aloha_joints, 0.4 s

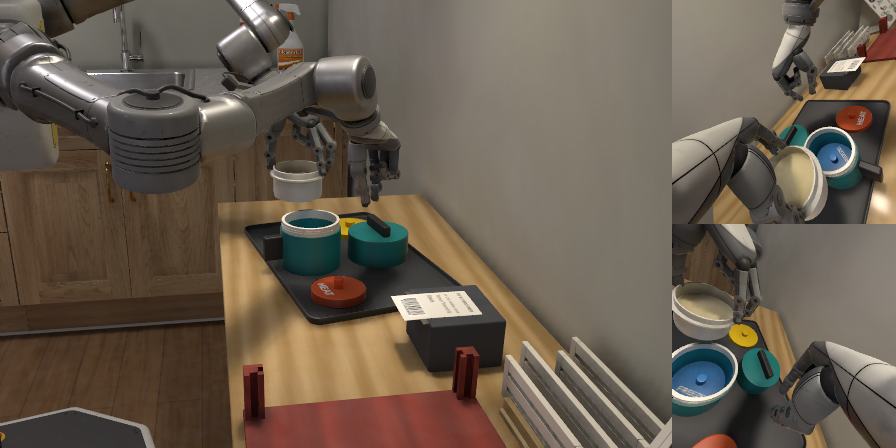R joints 32 80 -29 117 79 -58 6, 602 -394 164, 1 -5 -100, 82 58 -2, 8, tips 16 33 134, 16 68 136, 7 47 77, -11 43 71. L joints 112 18 -98 88 -104 47 -111, 541 -206 175, 0 0 -100, -81 59 0, 87, tips 10 -1 134, 26 -104 137, 7 -104 135, -11 -46 60. Torso joints 693. Camera 62 -1406 541, 40 85 -35, 91 -42 1
[1.949, 0.319, -1.704, 1.530, -1.812, 0.816, -1.938, 0.84, 0.010, -0.001, 0.134, 0.026, -0.104, 0.137, 0.007, -0.104, 0.135, -0.011, -0.046, 0.060, 0.557, 1.398, -0.505, 2.041, 1.377, -1.020, 0.107, 0.08, 0.016, 0.033, 0.134, 0.016, 0.068, 0.136, 0.007, 0.047, 0.077, -0.011, 0.043, 0.071, 0.693]

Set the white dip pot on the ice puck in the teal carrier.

[1.958, 0.125, -1.661, 1.305, -1.750, 0.853, -1.994, 0.70, 0.009, -0.020, 0.134, 0.025, -0.099, 0.138, 0.007, -0.092, 0.135, -0.011, -0.046, 0.060, 0.576, 1.372, -0.503, 1.872, 1.398, -1.015, 0.100, 0.08, 0.016, 0.033, 0.134, 0.016, 0.068, 0.136, 0.007, 0.047, 0.079, -0.011, 0.043, 0.071, 0.693]
